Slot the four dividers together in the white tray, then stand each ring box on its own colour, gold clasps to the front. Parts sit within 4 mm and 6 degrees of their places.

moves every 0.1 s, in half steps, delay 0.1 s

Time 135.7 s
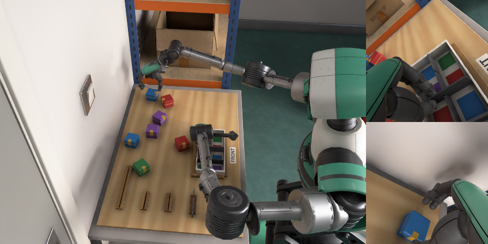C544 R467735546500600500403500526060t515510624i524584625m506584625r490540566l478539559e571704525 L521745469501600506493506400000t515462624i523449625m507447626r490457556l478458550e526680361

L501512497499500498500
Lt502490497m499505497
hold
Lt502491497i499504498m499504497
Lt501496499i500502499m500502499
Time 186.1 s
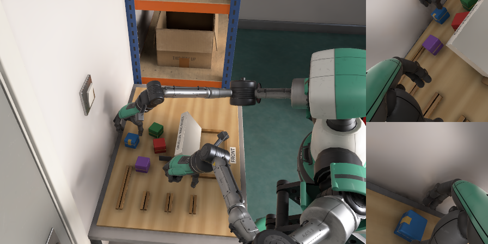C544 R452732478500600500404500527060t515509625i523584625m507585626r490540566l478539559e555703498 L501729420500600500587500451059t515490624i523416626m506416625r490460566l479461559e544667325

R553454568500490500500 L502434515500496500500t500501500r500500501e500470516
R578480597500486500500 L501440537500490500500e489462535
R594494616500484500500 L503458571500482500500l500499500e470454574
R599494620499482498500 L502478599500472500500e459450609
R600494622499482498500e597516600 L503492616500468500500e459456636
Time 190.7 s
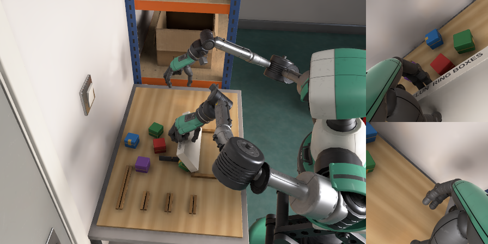C544 R498721533500600500400500499060t515509625i523584625m507585626r490540566l478539559e598708543 L504728464500600500600500492040t515480624i524426626m506426625r490460566l478461560e532657378

L524490497t500495499i500503499m500503499l501500499
L526490496t500498500i500502500m500502500l501500500
L528492497t500498500i500502500
L528492497t500495499i500503500m500502500r500500498l500500499e508486505
L531494497499500503500t500501500i500499500m500501500r500500501l500501500
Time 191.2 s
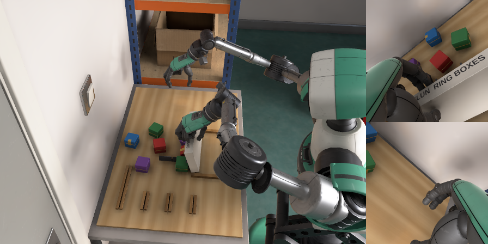C544 R498721533500600500400500499060t515509625i523584625m507585626r490540566l478539559e598708543 L510726463500600500600500492035t515478624i524429625m506427625r490460566l479461559e533655378

L531496497500500507500t500501500r500500501
L529502498502500511500i500498500l500500501
L525506499501500513500
L524508497500500516500
L526508496502500518500
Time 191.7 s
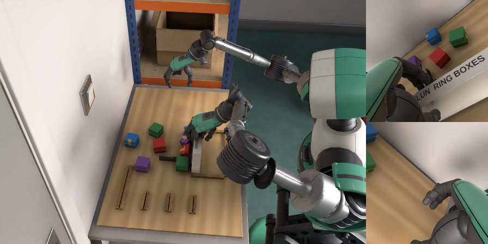C544 R498721533500600500400500499060t515509625i523584625m507585626r490540566l478539559e598708543 L517726463493600501599507492034t515478624i524428625m506429625r490460566l479461560e535652379

L527510498502500518500
L524510497502500515500
L515508498501500509500
hold
hold
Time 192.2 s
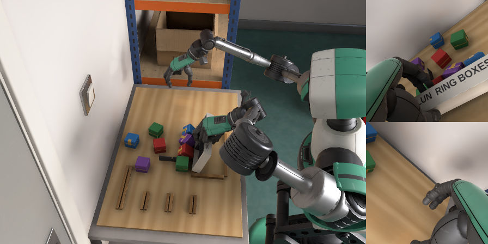C544 R498721533500600500400500499060t515509625i523584625m507585626r490540566l478539559e598708543 L522728462479598502598521492035t515478624i524428625m506429625r490460566l479461560e536651384

hold
hold
hold
hold
L503502501500500504500t500502500i500498500m500498500
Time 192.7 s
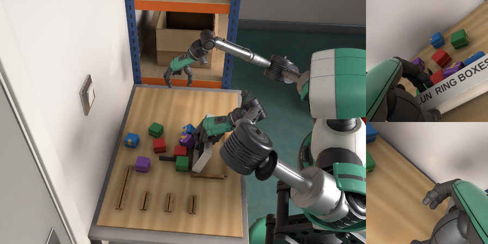C544 R498721533500600500400500499060t515509625i523584625m507585626r490540566l478539559e598708543 L522728462479598502598521492035t515478624i524428625m506429625r490460566l479461560e536651384

L504504500500500507500t500508500i500492500m500492500
L509508499500500512500t500513500i500487500m500487500e510492520
L513508499501500513500t500515500i500485500m500485500
L516510500502500515500
L516510500502500515500
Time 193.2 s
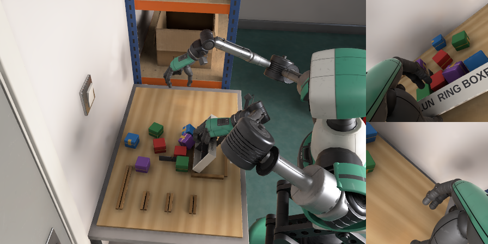C544 R498721533500600500400500499060t515509625i523584625m507585626r490540566l478539559e598708543 L524730462472596502596528493059t515490624i524416626m506416625r490460566l479461560e538650387

L516514500500500512500
L514516501499500510500e497518523
L512518500501500509500e493526519
L512516500502500511500e492526517
L509516499501500509500e493524516
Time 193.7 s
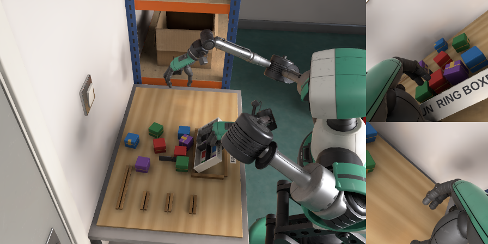C544 R498721534500600500400500499060t515509625i523584625m507585626r490540566l478539559e598708543 L527733462462593503592538493070t515496624i524411625m506411625r490460566l479461560e538653393

L509516499e490528511
L507518500499500503500e492526510
L507516500e490528506
L507514500500500500500e491526505
L504508500e490522499
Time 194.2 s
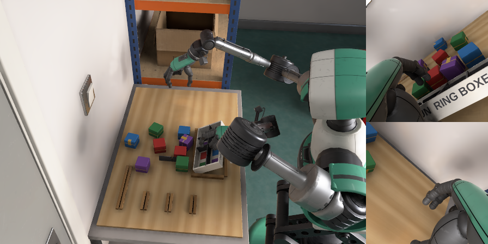C544 R498721533500600500400500499060t515509625i523584625m507585626r490540566l478539559e598709543 L529738462458591503590542493070t515496624i524411625m506411625r490460566l479461560e536660396

L504506500
hold
hold
hold
L500506500501500497500e495510496
L500512500500500496500e489524493
